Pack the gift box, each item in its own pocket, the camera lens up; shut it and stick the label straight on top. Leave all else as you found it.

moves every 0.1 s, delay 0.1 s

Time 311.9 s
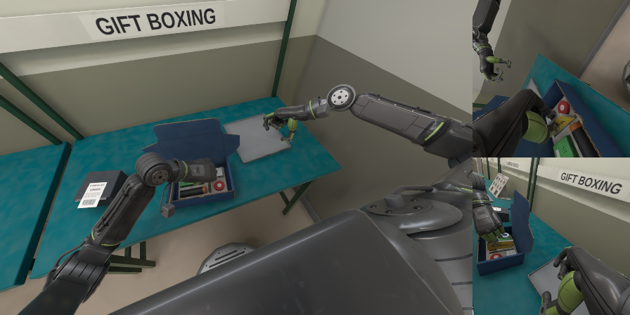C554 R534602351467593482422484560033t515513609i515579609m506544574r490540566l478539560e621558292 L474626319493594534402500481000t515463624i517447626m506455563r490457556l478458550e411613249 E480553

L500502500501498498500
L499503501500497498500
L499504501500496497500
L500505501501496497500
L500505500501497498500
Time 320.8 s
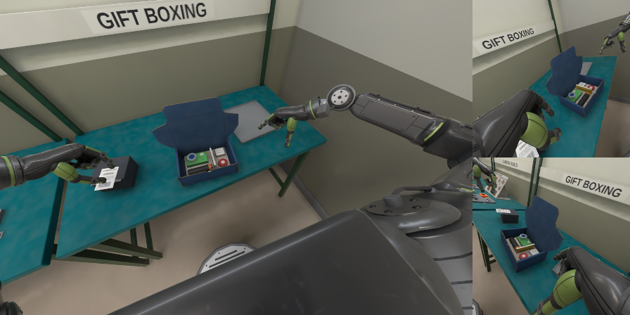C554 R534602352467593482422484560072t515488623i515606623m506544574r490540566l478539560e621559292 L413590305537592509482516403014t515474624i515433625m507456574r490460566l479461559e390603225 E480553

Re497520498
Re495525498
R499499498e492531498
Re489534499
Re486536499
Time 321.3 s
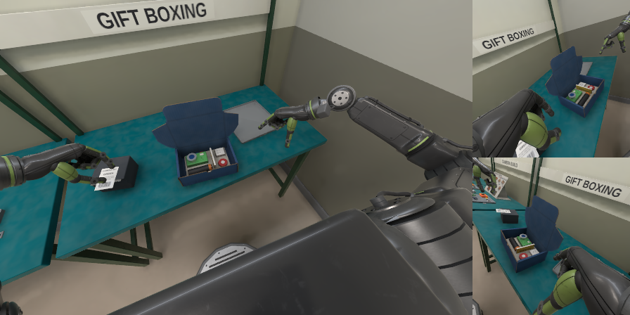C554 R534602352467593482422484560072t515488623i515606623m506544574r490540566l478539560e619572291 L413590305537592509482516403014t515474624i515433625m507456574r490460566l479461559e390603225 E480553

Re483536500
Re480536501
Re478534501
Re484521502
hold
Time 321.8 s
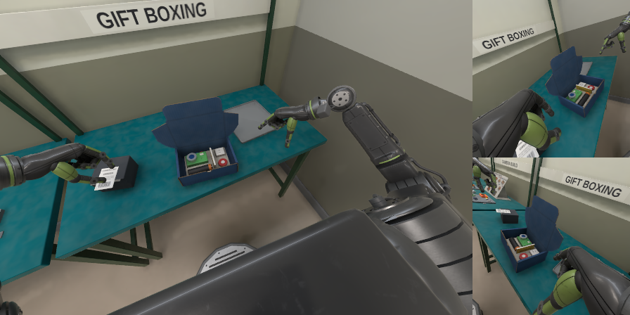C554 R534602352467593482422484561072t515488623i515606623m506544574r490540566l478539560e609591291 L413590305537592509482516403014t515474624i515433625m507456574r490460566l479461559e390603225 E480553

hold
hold
hold
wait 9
R500499499t500503501i500497501 L500499500
R498500502498501503500t500513501i500483502 L500501505500498497500
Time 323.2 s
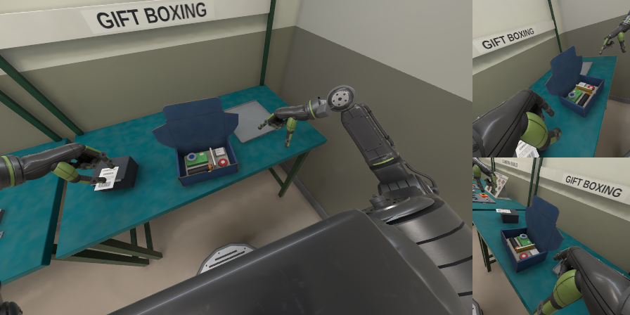C554 R534602352467593482422484560072t515488623i515606623m506544574r490540566l478539560e608593291 L413590305537592509482516403014t515474624i515433625m507456574r490460566l479461559e390603225 E480553

R495500507495503506500i500483502 L500503512499497493500
R491501512491505509500t500512500i500486500 L501506520498495488500
R489502515489507511500t500510500i500489500 L501508526498493485500
R488502516489508512500t500513500i500489500 L501509528498492485500
R488502516489508512500t500514500i500488500 L501508528498493485500
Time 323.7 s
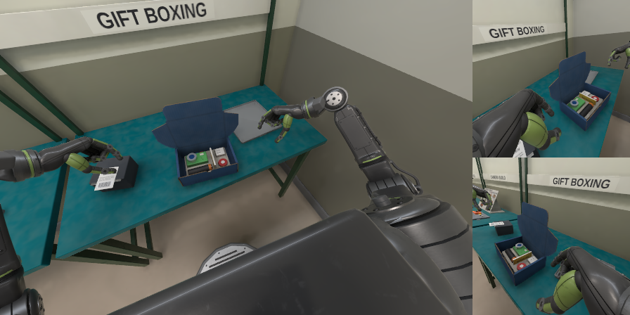C554 R530603357452583472430483569043t515506624i515584625m506544574r490540566l478539560e604596293 L413593316554584510494516401014t515474624i515433625m507456574r490460566l479461559e393605229 E480553

R488502515489508513500t500511500i500488500 L502508527499493484500
R488502516489508513500t500510500i500489500 L502509528499492484500
R488502516489508512500t500509500i500495500 L501509528498492485500
R488502516489508513500t500499500i500498500 L501509528498492485500
R488503515488508513500t501508498i502488497m500500499r500500499l500500499 L502509528498492484500
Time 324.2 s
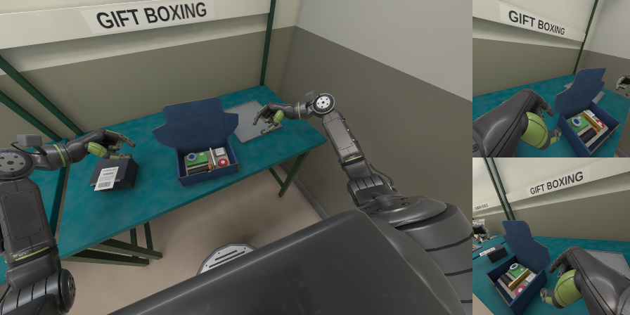C554 R522603366430562465445484582019t515522625i515570626m506544574r490540566l478539560e595603296 L415597332574565516511512401014t515474624i515433625m507456574r490460566l479461559e401609238 E480553

R488502515488508512500t500504500i500498500m500499500r501500500l501500500 L502509528498492484500
R487502515489508512500t501511498i501491498m500500499r500500499l501500499 L502509528498492484500
R487503514489508512500t500501501i499504501m500500501r500500501l501500500 L502509526498492485500
R487503514489508513500 L502507520499494488500
R488502514489508512500t499497501i499505501 L501504513500496492500
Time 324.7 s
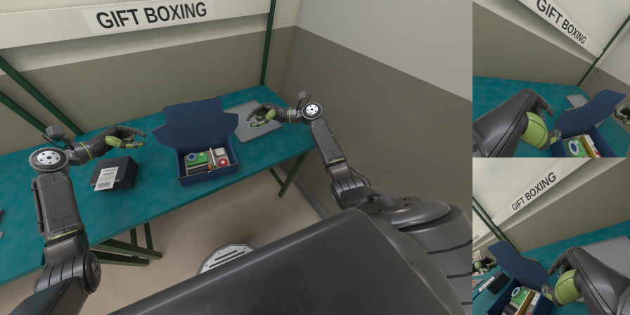C554 R515604375413535465461493592010t516529624i516564625m506543574r490540566l479539559e585608298 L416602347587542525527502404014t515474624i515433625m507456574r490460566l479461559e409612247 E480553

R490501511492506509500 L500501506
R493501506495504506500 L500499501500499499500
R496500502497502503500
R499499500499501501500 L500499498
hold
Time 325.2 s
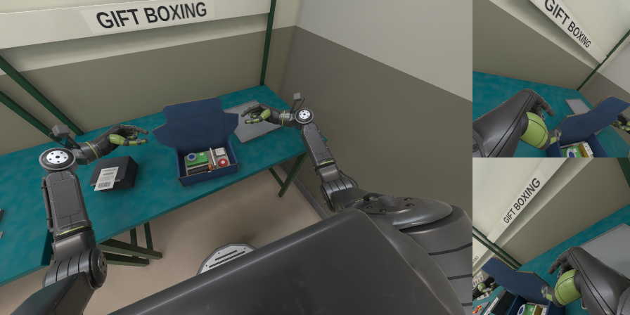C554 R510605379407520469468500595013t515527624i515567625m506544575r490540566l479539559e579611298 L417603350589537528530500405014t515474624i515433625m507456574r490460566l479461559e411612249 E480553

hold
R496500498 L503501500
R492502497 L508503502
R487503496499501500500 L512505504
R485504496 L515506504
R484503495 L515506504
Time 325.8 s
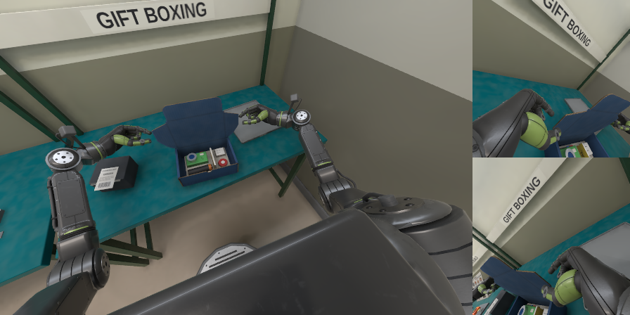C554 R507606379407520470469500595013t515527624i515567625m506544575r490540566l479539559e577612298 L420604352589537528530500405014t515474624i515433625m507456574r490460566l479461559e413613249 E480553

R486502495 L514504503
R489501495 L511503502
R493501496 L507502501
R496500498 L503500500
hold
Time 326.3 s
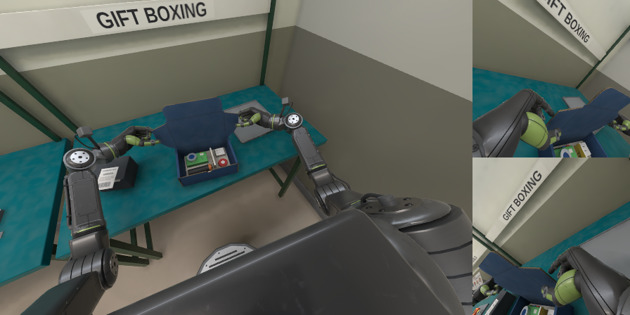C554 R501608377407519470470500595013t515527624i515567625m506544575r490540566l479539559e574614297 L426607354589537528530500405014t515474624i515433625m507456574r490460566l479461559e417615250 E480553

L500499499
Rt500506500i500496500 Lt500496500i500505500
hold
Ri500496500 Lt500496500i500505500
Rt500505500i500496500 Lt500497500i501505500
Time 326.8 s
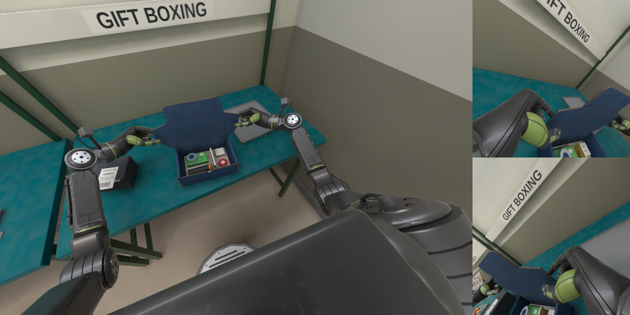C554 R500608377407519470469500595006t515532624i516563625m506544575r490540566l479539559e574614297 L426607354589537528530500405008t515470624i515437625m507456574r490460566l479461559e417615250 E480553

Rt500504500i500496500 Lt500497500i501505500
Rt500504500i500495500 Lt500497500i501505500
Rt500505500i500495500 Lt500497500i500505500
Rt500505500i501495500 Lt500497500i500505500
Rt500505500i501495500 Lt499497500i500505500
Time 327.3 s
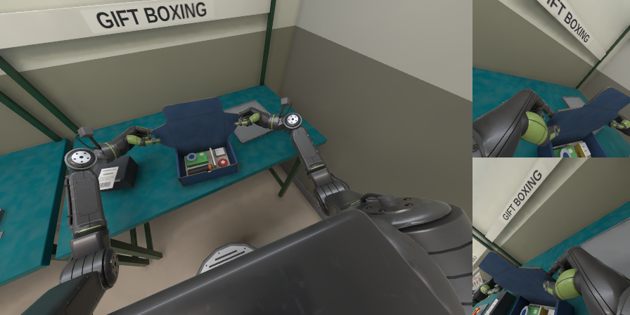C554 R500608377407519470469500595000t515537625i516557626m506544575r490540566l479539559e574614297 L426607354589537528530500405001t515466624i516444626m507456574r490460566l479461559e417615250 E480553

Rt500500499i501495500 Lt500496500i501505499
Rt500502499 Lt500496500i500501499
Rt501508498i501494498m500500499r500500499 Lt500496500
Rt501514496i501491496m500500497r500500497l500500498 Lt500498499i500504499
Rt502517494i502488494 Lt501494498i502511497m500500498r500500498l500500498
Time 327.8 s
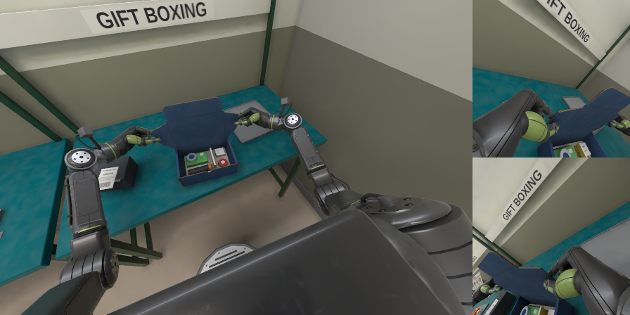C554 R500608377407519470470500595000t515539625i517553626m506544574r490540566l479539559e574614297 L426607354589537528530500405000t515462624i516446625m507456574r490460566l479461559e417615250 E480553

Rt501515494i502487494m500500497r500500497l500500497 Lt501490496i503517494m500500497r500500497
Rt501515494i502486494m500500497r500500497 Lt501488496m500500497l501500497
Rt501514495m500500497r500500497l501500498 Lt501487495m500500497r500500497
Rm500500497r500500497l501501498 Lm500500497r500500497l501500498e491497496
Lm500500497r500500497l500500498e478492491
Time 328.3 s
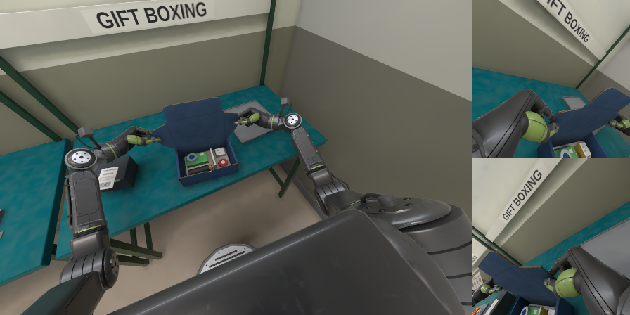C554 R500608377407519470469500595000t515541624i516554625m506544569r490540561l479540555e574614297 L426607354589537528530500405000t515462624i517449625m507456569r490460562l479460556e415614249 E480553

Rm500500497r500500497l500500498 Lm500500497r500500497l500500498e472489489
L500499499e472487490
Rm500500497r500501497l500500498 Lm500500497r500499497l500499498e472485491
L501499498e473483492
Rm500500497 Lm500500497l500499498e476482494
